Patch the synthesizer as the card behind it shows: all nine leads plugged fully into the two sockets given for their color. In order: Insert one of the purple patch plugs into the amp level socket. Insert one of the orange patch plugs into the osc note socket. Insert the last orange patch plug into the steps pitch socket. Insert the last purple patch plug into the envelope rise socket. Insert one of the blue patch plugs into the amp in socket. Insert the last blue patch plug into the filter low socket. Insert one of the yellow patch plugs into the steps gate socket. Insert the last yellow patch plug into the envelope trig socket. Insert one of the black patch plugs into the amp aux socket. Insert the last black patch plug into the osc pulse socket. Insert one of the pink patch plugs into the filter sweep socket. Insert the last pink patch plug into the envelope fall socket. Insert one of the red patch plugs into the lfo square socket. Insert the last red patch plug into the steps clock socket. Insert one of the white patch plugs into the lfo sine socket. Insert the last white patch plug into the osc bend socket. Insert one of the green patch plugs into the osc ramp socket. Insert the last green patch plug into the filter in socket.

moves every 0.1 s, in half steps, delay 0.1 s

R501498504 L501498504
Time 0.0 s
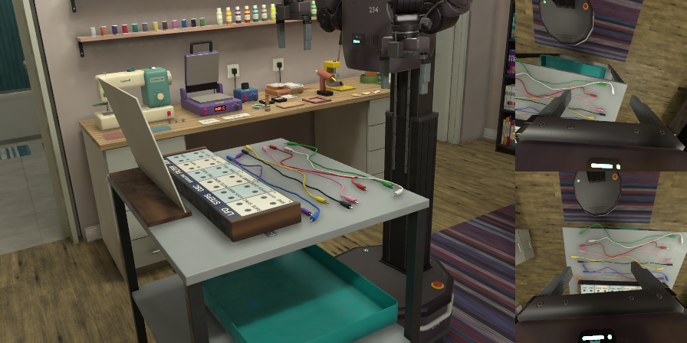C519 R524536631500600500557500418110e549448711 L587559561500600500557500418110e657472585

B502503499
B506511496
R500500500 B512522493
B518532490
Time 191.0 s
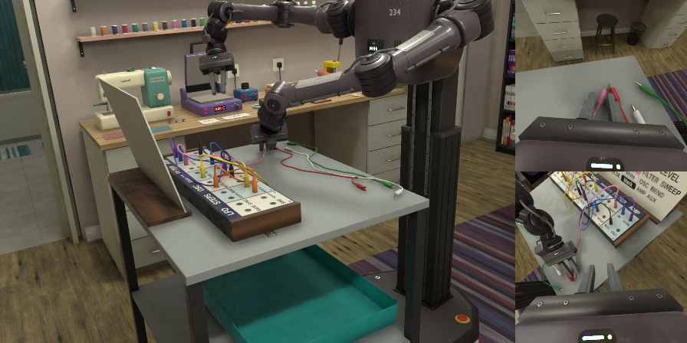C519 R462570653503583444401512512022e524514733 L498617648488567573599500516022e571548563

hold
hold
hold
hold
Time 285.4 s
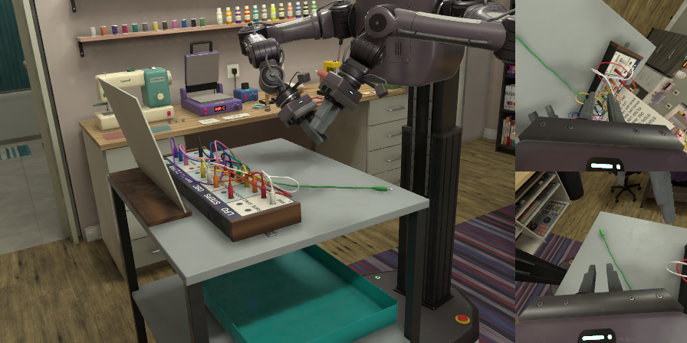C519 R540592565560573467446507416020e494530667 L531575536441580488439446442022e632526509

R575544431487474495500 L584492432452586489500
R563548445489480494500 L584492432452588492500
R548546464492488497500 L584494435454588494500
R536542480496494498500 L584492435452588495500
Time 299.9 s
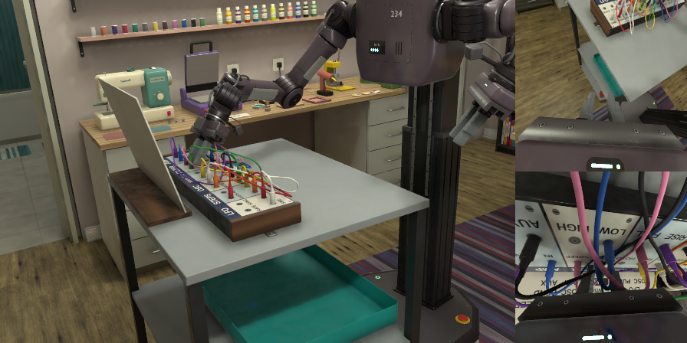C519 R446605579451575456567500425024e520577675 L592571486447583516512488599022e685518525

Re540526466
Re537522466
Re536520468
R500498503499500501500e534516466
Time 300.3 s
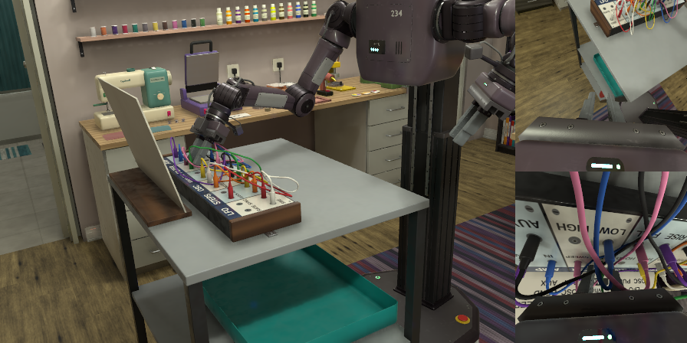C519 R446605579451575456566500425024e532585666 L592570486447583516512488599022e685517525

Re534512466
Re531510466
R501498504500500500500e526508469
R504492507e516504482
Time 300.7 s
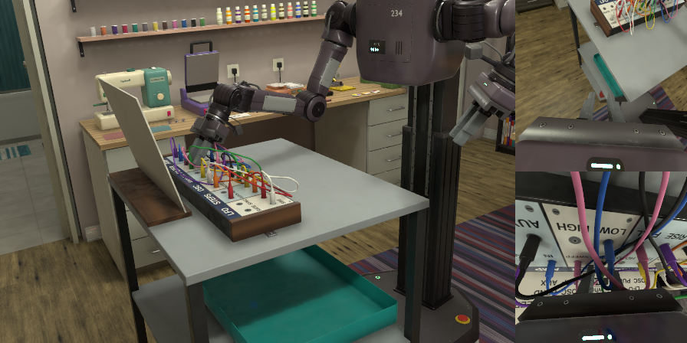C519 R446605579451575456567500425024e538587660 L592570486447583516512488599022e685517525

R512480513
R526460525
R539444534
R552428539501502499500
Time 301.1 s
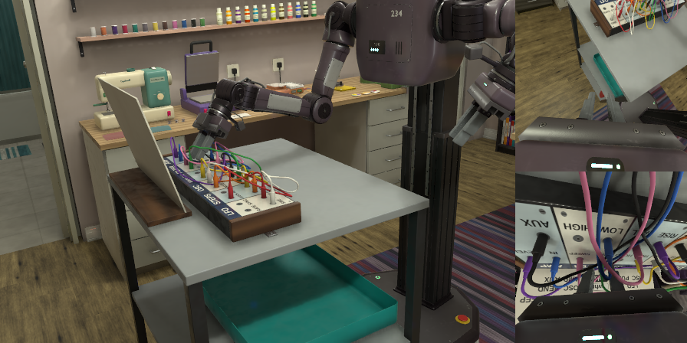C519 R449600582451575456567500425024e543588658 L592570486447583516512488599022e685517525

R563422537501506499500
R576426518502510496500
R587438494503512494500
R588454469503514494500
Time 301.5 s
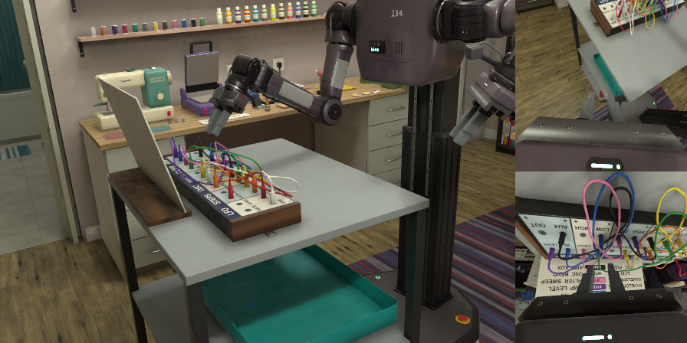C519 R462585588450576458563499423024e551590656 L592570486447583516512488599022e685517525

R587472453503514494500
R580482449503514494500
R569486454503514494500
R553490463503514494500
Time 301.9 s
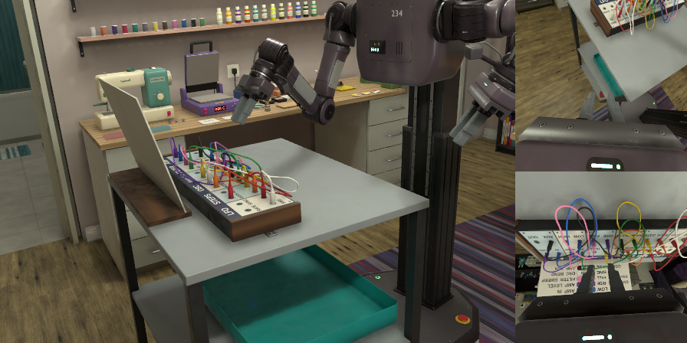C519 R481577579449579466555499416024e543589661 L592570486447583516512488599022e685517525

R540492472502512496500
R525494486500506497500
R513496496501502499500
R506498500
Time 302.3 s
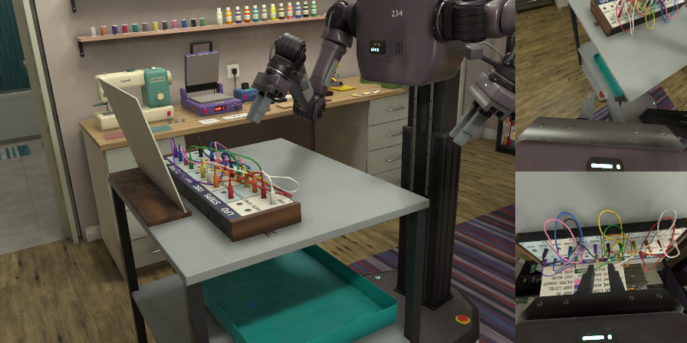C519 R491575572448581472547500412024e537586657 L592571486447583516512488599022e685517525

hold
hold
hold
hold
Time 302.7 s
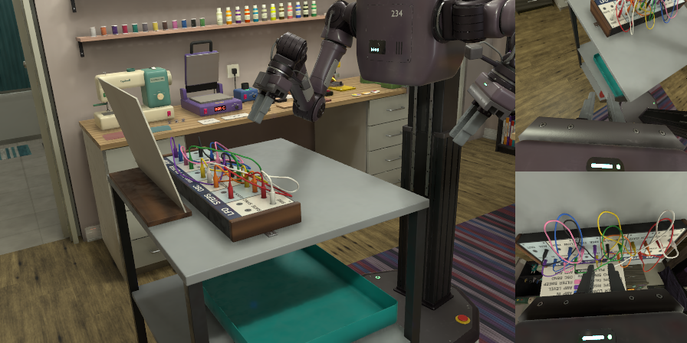C519 R491575572448581472547500412024e536585657 L592570486447583516512488599022e685517525

hold
hold
hold
hold
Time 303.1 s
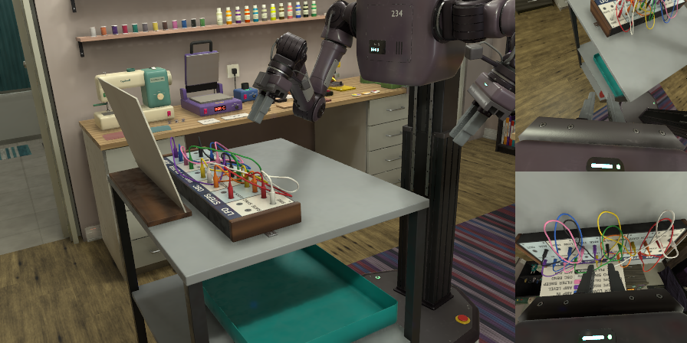C519 R491575572448581472547500412024e536585657 L592570486447583516512488599022e685517525

hold
hold
hold
hold
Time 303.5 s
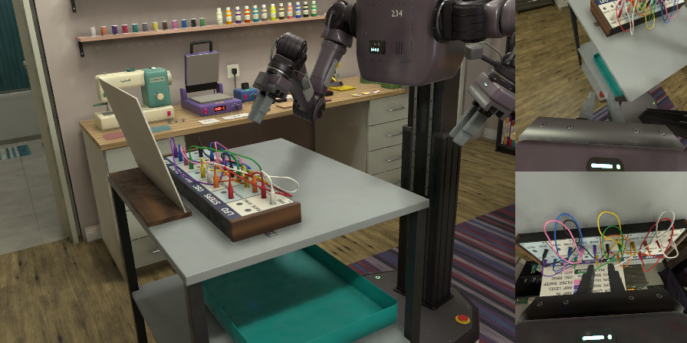C519 R491575572448581472547500412024e536585657 L592570486447583516512488599022e685517525

done
